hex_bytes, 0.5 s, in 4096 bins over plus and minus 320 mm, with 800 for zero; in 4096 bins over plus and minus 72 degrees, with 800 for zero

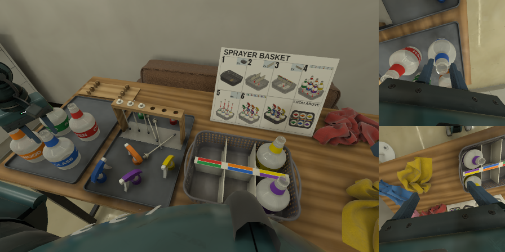R 390 257 162, 0 100 0, -97 0 26, 110. L -437 419 343, -1 100 0, -64 -1 -77, 37. Base. Head 15 48. Camera 1377, 0 74 67, 100 0 0

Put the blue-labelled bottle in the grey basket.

8008008008008008000007FF7FD7D2800800800D26800800800800800
